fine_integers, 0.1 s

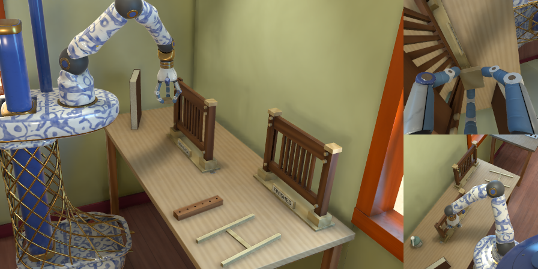R 452 39 941, 4 -2 -100, -72 69 -4, 44, tips 0 -31 146, 26 15 146, -25 15 146. Base. Camera 6 -1686 1635, 30 85 -44, 95 -32 4
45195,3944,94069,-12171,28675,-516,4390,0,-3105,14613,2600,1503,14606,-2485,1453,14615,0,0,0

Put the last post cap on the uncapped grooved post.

45991,5997,97945,-12605,28647,-312,2914,0,-2190,14367,1482,853,14232,-1297,800,14179,-2,1,0
